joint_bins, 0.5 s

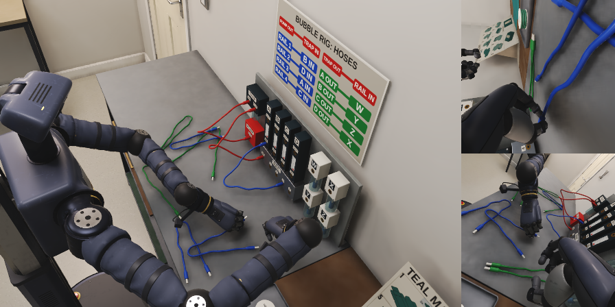R joints 82 72 -77 79 122 -85 -76, 500 -414 147, 0 0 -100, 14 99 0, 12, tips 17 28 106, 17 66 108, 7 44 74, -10 40 66, -22 39 59. L joints 58 -4 -86 87 11 -58 -1, 511 -223 29, 73 6 -68, -8 100 0, 1, tips 16 -36 124, 17 -57 125, 7 -45 63, -10 -43 56, -22 -41 51. Torso joints 673. Base. Camera 48 -873 1157, 39 59 -71, 84 -55 0

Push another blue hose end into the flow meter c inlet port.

128 128 128 128 128 128 128 32 128 128 128 128 128 128 128 128 128 128 128 128 128 128 128 129 126 121 132 110 91 167 0 128 128 129 128 129 128 128 128 128 128 128 128 128 128 128 128 128 128 128
